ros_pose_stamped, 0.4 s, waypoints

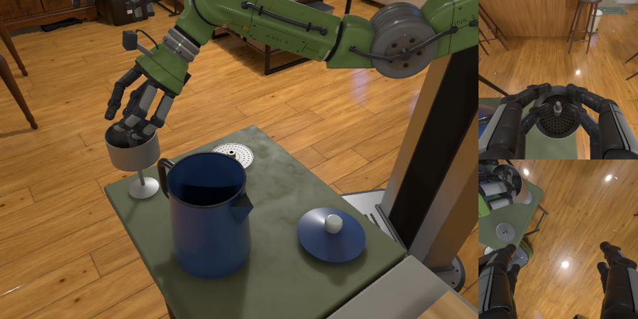R 708 -97 286, 7 7 -100, 82 -58 1, 126, tips 18 -74 147, 18 74 147, -18 74 147, -18 -74 147. L 699 130 165, 69 29 -67, 38 -92 0, 22, tips 18 19 146, 18 -19 147, -18 -19 146, -18 19 146. Camera 594 680 545, -13 -74 -66, -98 17 -1
right_pose: {position: {x: 0.7080, y: -0.0969, z: 0.2860}, orientation: {x: -0.887, y: -0.458, z: -0.046, w: 0.017}}
right_gripper: {position: 0.1261}
right_thumb: {thumb_x: 0.0184, thumb_y: -0.0738, thumb_z: 0.1467}
right_index: {index_x: 0.0184, index_y: 0.0737, index_z: 0.1467}
right_middle: {middle_x: -0.0184, middle_y: 0.0737, middle_z: 0.1467}
right_ring: {ring_x: -0.0184, ring_y: -0.0737, ring_z: 0.1467}
left_pose: {position: {x: 0.6991, y: 0.1296, z: 0.1652}, orientation: {x: -0.896, y: -0.178, z: -0.399, w: 0.081}}
left_gripper: {position: 0.0218}
left_thumb: {thumb_x: 0.0184, thumb_y: 0.0192, thumb_z: 0.1462}
left_index: {index_x: 0.0184, index_y: -0.0186, index_z: 0.1467}
left_middle: {middle_x: -0.0184, middle_y: -0.0190, middle_z: 0.1465}
left_ring: {ring_x: -0.0184, ring_y: 0.0190, ring_z: 0.1463}

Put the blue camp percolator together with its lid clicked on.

right_pose: {position: {x: 0.7081, y: -0.0968, z: 0.2860}, orientation: {x: -0.887, y: -0.458, z: -0.047, w: 0.017}}
right_middle: {middle_x: -0.0184, middle_y: 0.0736, middle_z: 0.1467}
right_ring: {ring_x: -0.0184, ring_y: -0.0736, ring_z: 0.1467}
left_pose: {position: {x: 0.7000, y: 0.1306, z: 0.1756}, orientation: {x: -0.896, y: -0.178, z: -0.399, w: 0.081}}
left_gripper: {position: 0.0224}
left_thumb: {thumb_x: 0.0184, thumb_y: 0.0194, thumb_z: 0.1462}
left_index: {index_x: 0.0184, index_y: -0.0192, index_z: 0.1468}
left_middle: {middle_x: -0.0184, middle_y: -0.0188, middle_z: 0.1464}
left_ring: {ring_x: -0.0184, ring_y: 0.0195, ring_z: 0.1459}
